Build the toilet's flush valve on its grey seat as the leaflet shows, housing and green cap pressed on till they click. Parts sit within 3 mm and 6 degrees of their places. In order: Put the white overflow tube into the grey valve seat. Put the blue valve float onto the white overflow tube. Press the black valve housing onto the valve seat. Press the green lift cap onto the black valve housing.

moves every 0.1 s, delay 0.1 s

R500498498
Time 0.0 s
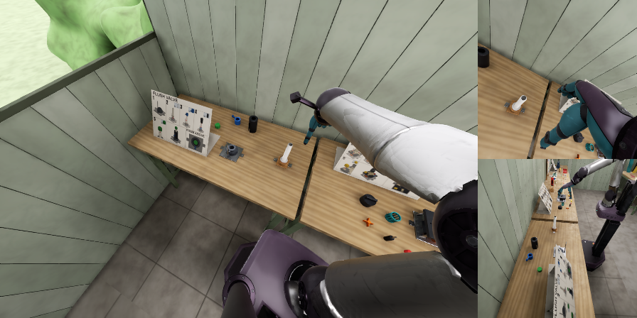C557 R572616357500600500558500582096t515488623i521606624m504606625r487607622l472604602e552529252

hold
Ri501500500r500489501l500498501
Ri502500500m501500500r500458494l502476507
Ri502500500m502500500r502437467l506446496
Rm502500500r503450448l507439468
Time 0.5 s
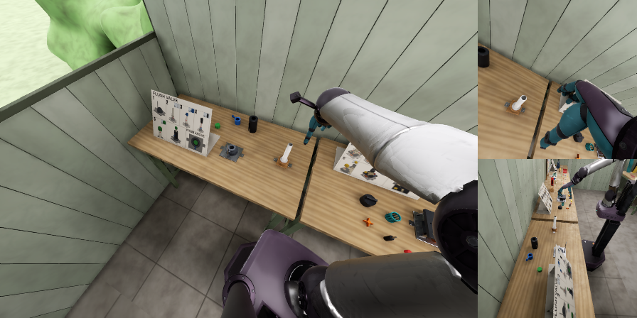C557 R572616357500600500558500582096t515488623i523605624m505606625r487576620l473588608e552529252

Rl505462455
Rl501489465
Rl500500486
Rr500501495l501500495
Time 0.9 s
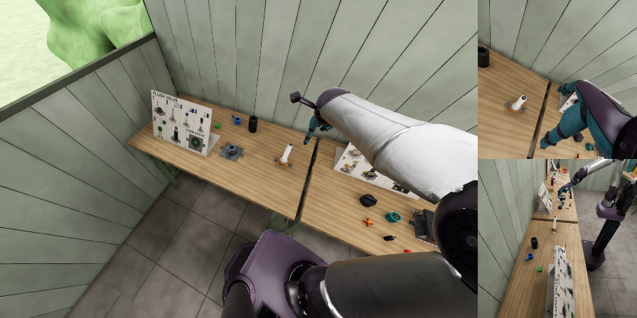C557 R572616357500600500558500582096t515488623i523606624m506606625r490539571l478538563e552529252

Rl501501497 B499503500
Rr500500498l501501499 B498512500
Rr500500499l500501499 B496524500
B495537500
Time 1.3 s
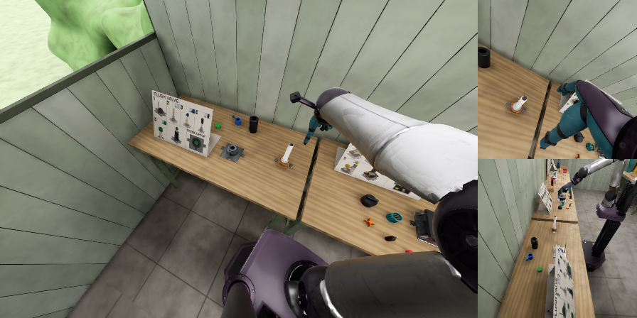C557 R571616358500600500558500582096t515488623i523606624m506606625r490540567l479539561e551530252

B493547500
B491555500
R499499500 B490561500
B490565499
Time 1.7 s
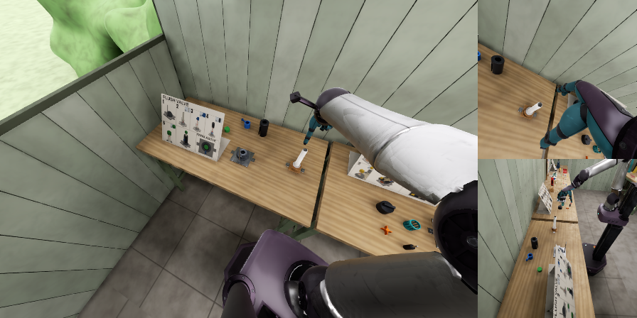C557 R571616357500600500558500582096t515488623i523606624m506606625r490540566l479539560e554529250

B490567499
B489565500
B490561500
B491554500
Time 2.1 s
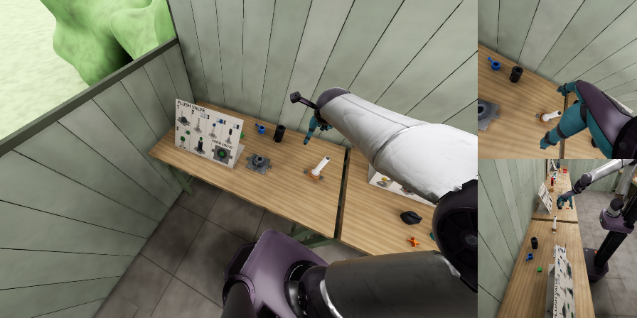C557 R572616357500600500558500582096t515488623i523606624m506606625r490540566l479539560e555529250

B493546500
B494536500
B496525500
B498513500
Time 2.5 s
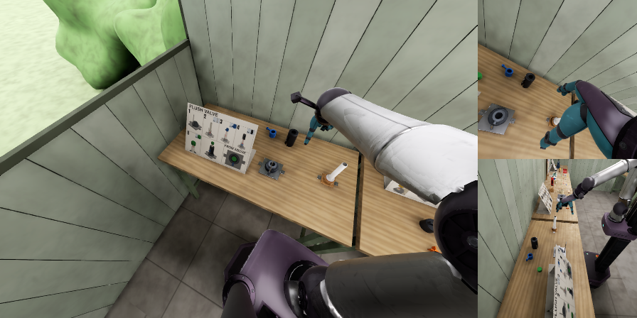C557 R572616357500600500558500582096t515488623i523606624m506606625r490540566l479539560e553529251

B503508500
B510513500
B520526500
B528538500
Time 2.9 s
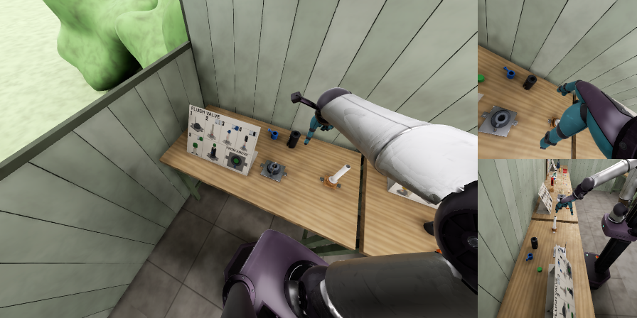C557 R571616358500600500558500582096t515488623i523606624m506606625r490540566l479539560e551530254

B534546499
B536549499
B536547500
B531542500
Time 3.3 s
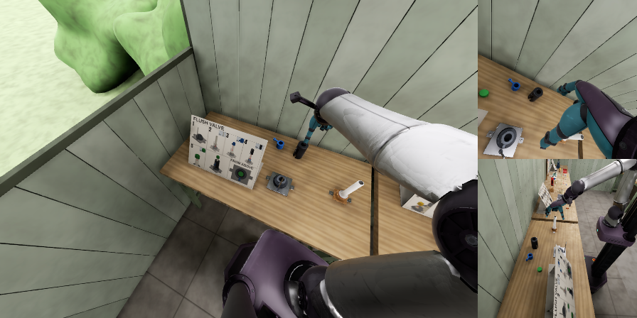C557 R572616357500600500558500582096t515488623i523606624m506606625r490540566l479539560e552529251

B524532500
B515520500
hold
hold
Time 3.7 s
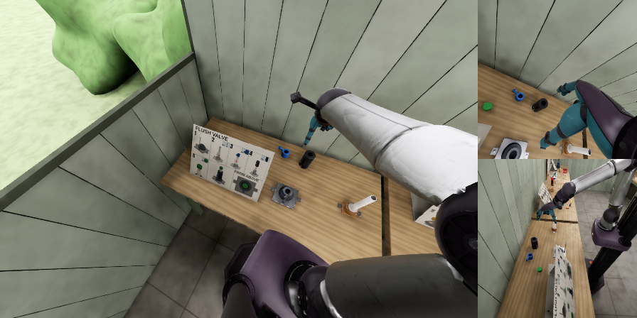C557 R572616356500600499558500582096t515488623i523606624m506606625r490540566l479539560e552529249

hold
hold
hold
hold
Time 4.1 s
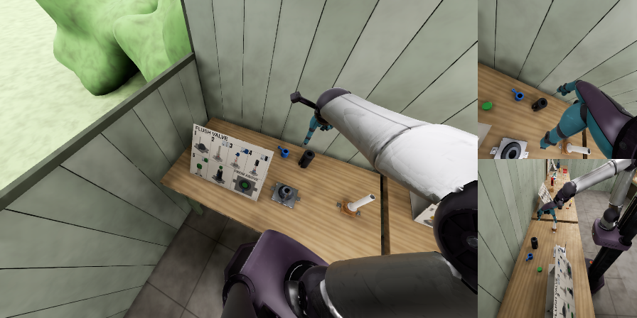C557 R572616358500600500558500582096t515488623i523606624m506606625r490540566l479539560e552529252

hold
hold
R508501493t500508501i500489501m500492500
R517504487t500512501i500485501m500488500
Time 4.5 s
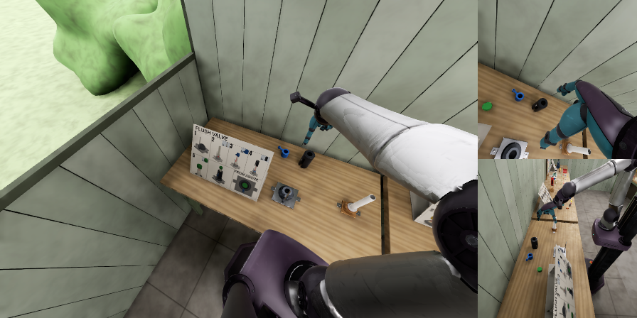C557 R572616357500600500558500582096t515490624i523602625m506604625r490540566l479539560e552529252

R531509478t500513501i501487500m500488500
R540513471t500512500i501489500m500488500
R547518467t500513500i500488500m500488500
R550521465t500512500i500488500m500488500
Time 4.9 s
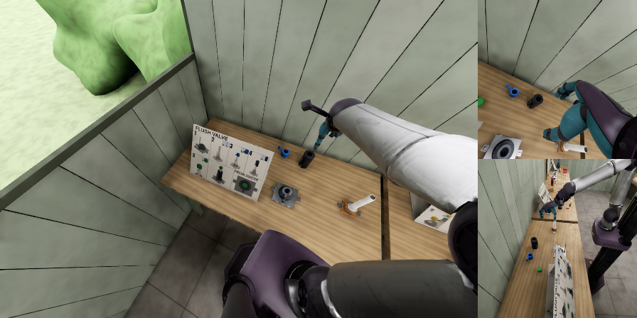C557 R584621350500600500558500582064t515507624i524584625m506588625r490540566l479539560e553529248

R551522464500501500500t500512500i500488500m500488500
R551523464500502500500t500511500i500495500m500489500
R551523464500503500500t500503500i500496500m500495500
R551524464500503500500t500502500m500496500
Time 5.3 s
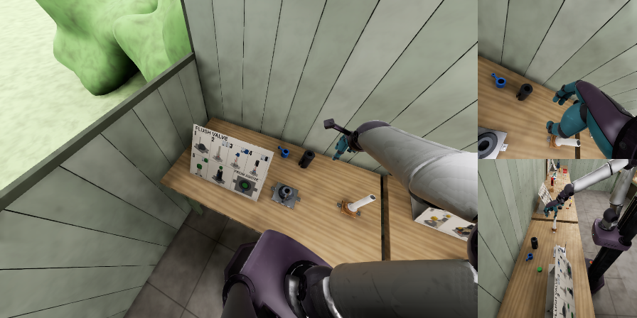C557 R599628340500600500559500581041t515519624i524574625m506575625r490540566l479539560e555529247

R551524464500503500500i500498500
R551525464t501510498i499495499m500495498r500500498l500500498
R550525465501502499500t500504500i500498500m500498500r500500499l500500499
R550526465501503499500t499500500i500501500m500501500r500500501
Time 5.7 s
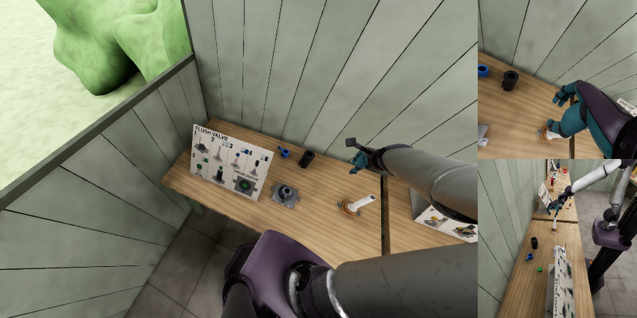C557 R618638327500600500561500579030t516525624i523570625m506570624r490540565l479539559e563530249

R550527465t499497501r500500501l500500501
R549528465500503500500
R546528467t500499500
R541527470
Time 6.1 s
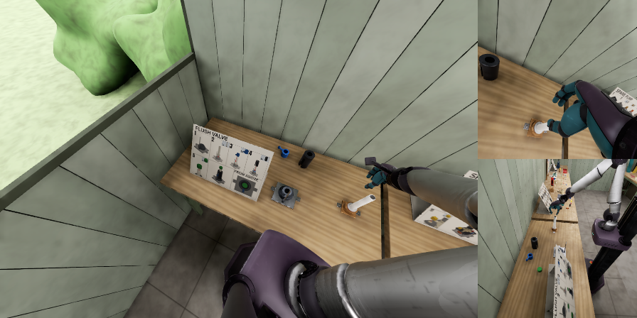C557 R632646318500600500563500577036t515522624i524572625m506573625r490540566l479539560e573532248

R531523478
R520519485
R510511492
R503505496
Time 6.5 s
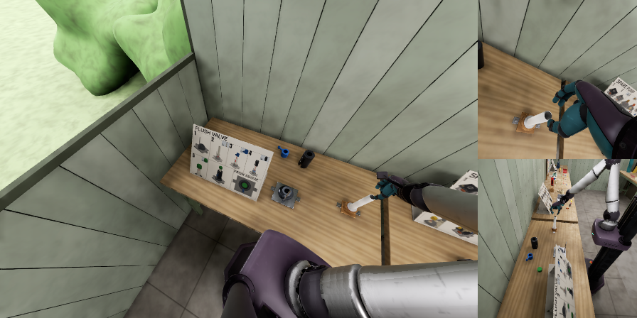C557 R642655311500600500564500577036t515521624i524572625m506573625r490540566l479539560e587537244

hold
hold
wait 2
R499497499
R499497498
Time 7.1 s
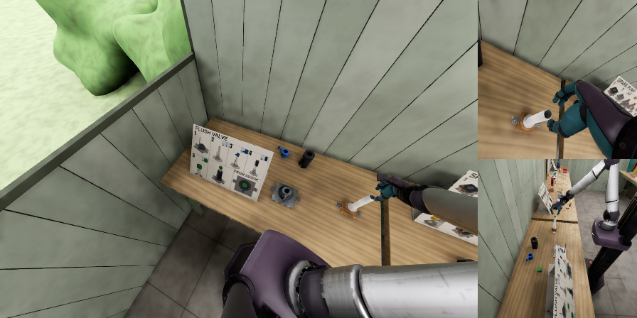C557 R643656310500600500564500577036t515521624i524572625m506573625r490540566l479539560e589537244

hold
hold
hold
R499506499
R499514499
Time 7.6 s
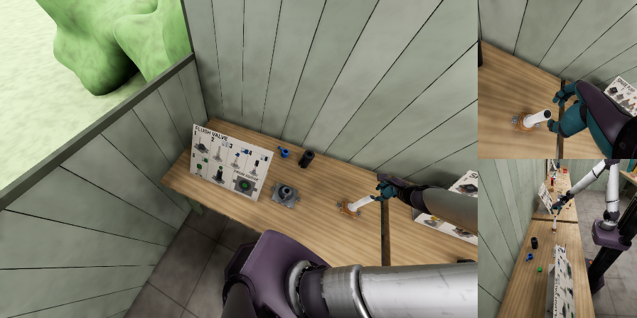C557 R643655310500600500564500577036t515521624i524572625m506573625r490540566l479539560e589537243

R498522499
R499525499
R499523499
R499519499
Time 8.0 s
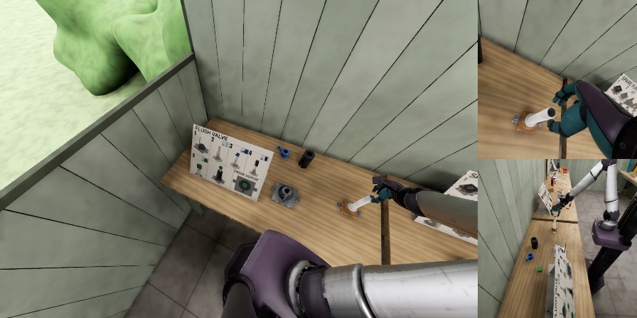C557 R643662310500600500564500577036t515521624i524572625m506573625r490540566l479539560e594540245

R499511499
hold
hold
Rt500505500i500496500m500496500
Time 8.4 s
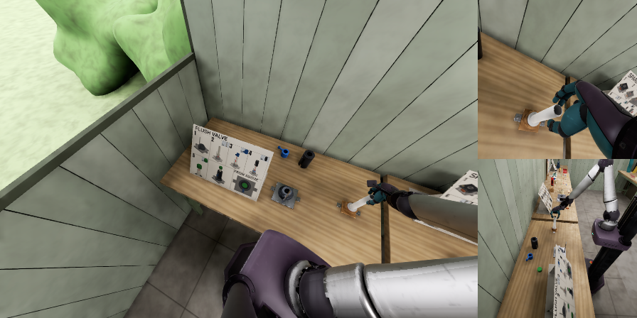C557 R643667310500600500564500577036t515521624i524572625m506573625r490540566l479539560e598543246

hold
Ri500496500m500496500
Rt500504500i500496500m500496500
Rt500504500i500496500m500496500
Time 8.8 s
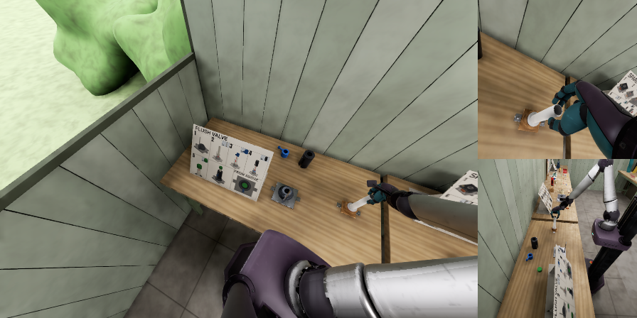C557 R643667310500600500564500577028t515526624i524568625m506569625r490540566l479539560e598543246

Rt500504500i500495500m500496500
R499499499t500504500i500495500m500496500
Rt500499500i500501500m500495500
Rt500504499i500499500m500499500
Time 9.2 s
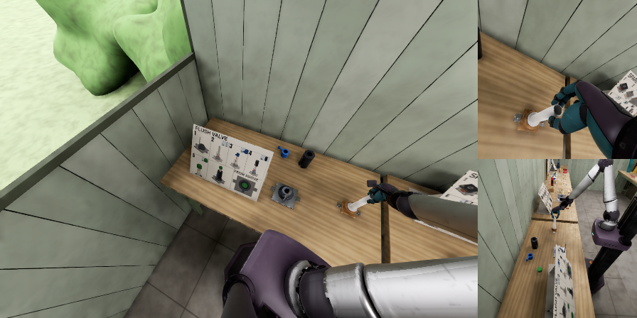C557 R643667310500600500564500577021t515528625i524564626m506565625r490540566l479539560e598543246

Rt501509498i499497499m500499499r500500498l500500498
R499497499i499496499r500500497l501500497
R500489499t501507499m500498499r500500497
R500479499t501507498m500497499r500500497l501501497
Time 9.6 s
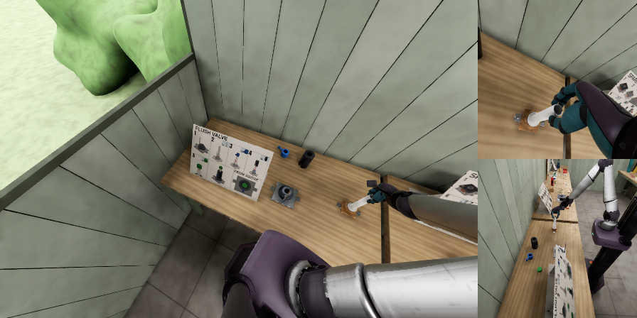C557 R643667310500600500564500577020t515530624i523564626m506565625r490540564l479539557e597542246

R500473499r500500497
R499474499r500500497l500500498
R499482500t500507498m500496498r500500497l500500498
Ri500495498l500500498
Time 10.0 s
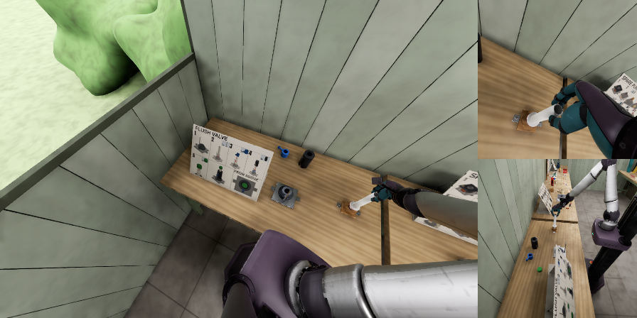C557 R643659310500600500564500577020t515530624i523564626m506565625r490540560l479540555e591539244

Rt500508498r500501497l500501498
Rl500501498
Rt501509498i499496499
Rr499501499l500501499
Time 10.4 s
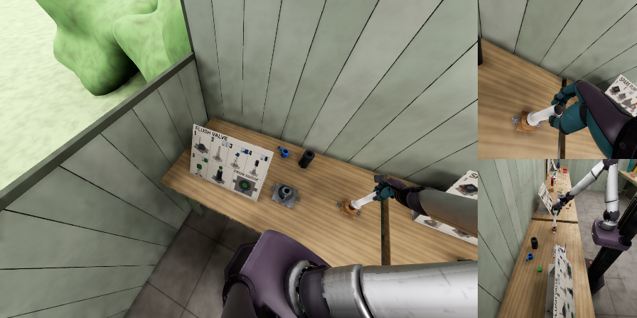C557 R643658310500600500564500577020t515529624i524564625m506564625r491541558l479540552e591538244

R495495500
R488490502m500496499r499501499
R475485505500501500500t501509498i499495499r500501499
R460483509500502500500r500502499
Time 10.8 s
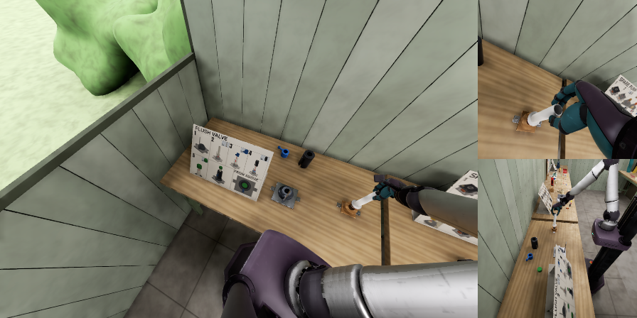C557 R641657311500600500564500577020t515530624i524564625m506564625r490542556l478541551e587537245

R454485511500503500500t501510497
R456489510499504500500m500495498
R464493508499505500500
R468494507499505500500
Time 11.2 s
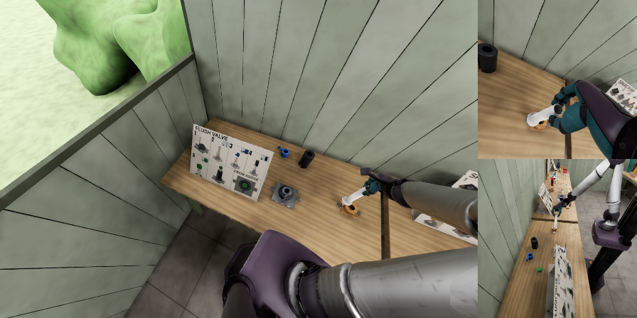C557 R627653314500600500567500575019t515530624i524564625m506564625r490543556l478541551e572532251

R470495507500505500500
R470496507500505500500
R470497506500505500500
R471498506500505500500
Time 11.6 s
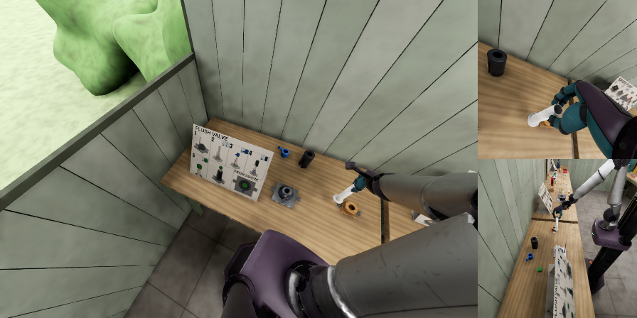C557 R618652316500600499571501571019t515530624i524564625m506564625r490543556l478541551e562531255

R471498506500504500500e463502512
R470498507500505500500e461503511
R467498508499505500500e458505510
R465498509499505500500e455506509
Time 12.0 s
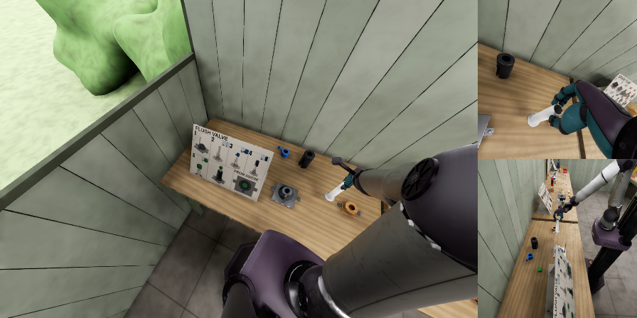C557 R607651319500600499575501566019t515530624i524564625m506564625r490543556l478541551e546532260

R462498510499506500500e453508507
R455498511500507500500e447510503
R447499513500507500500e442513499
R440500515500505500500e441516494
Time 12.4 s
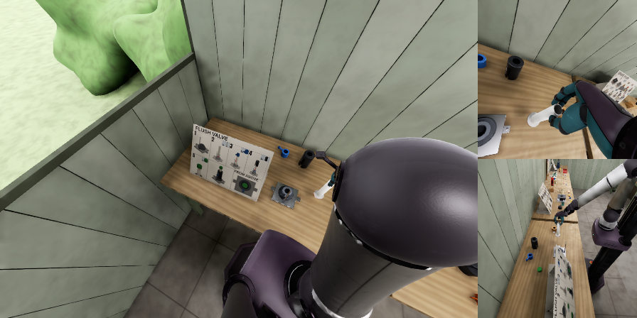C557 R594651322500600498580501561019t515530624i524564625m506564625r490543556l478541551e529535262

R437501516e445517490
R439504515500501500500e453517489
R446506513e461516492
R459509510
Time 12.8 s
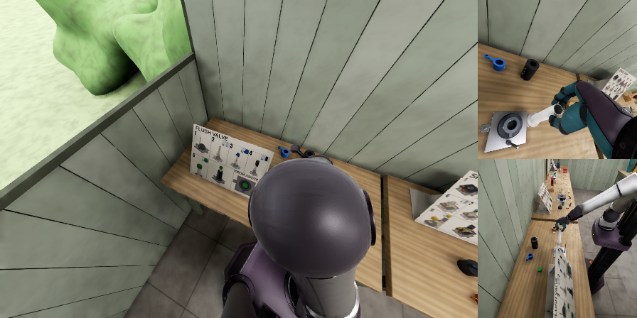C557 R576652327500600498582501558019t515530624i524564625m506564625r490543556l478541551e515539259

R473510506
R487507503
R495503501
hold
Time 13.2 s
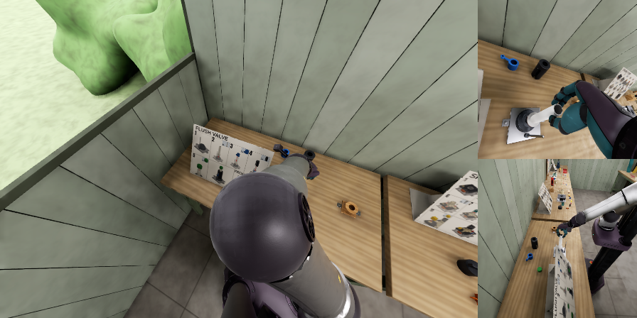C557 R565656330500600498582501557019t515530624i524564625m506564625r490543556l478541551e507543259

hold
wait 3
R502498499
hold
hold
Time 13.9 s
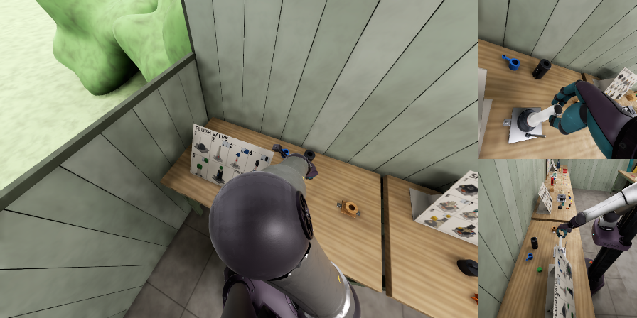C557 R564656330500600498582501558019t515530624i524564625m506564625r490543556l478541551e507543259

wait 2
R500500498502500500500
R500503497503500499500
R501506497
R501509498
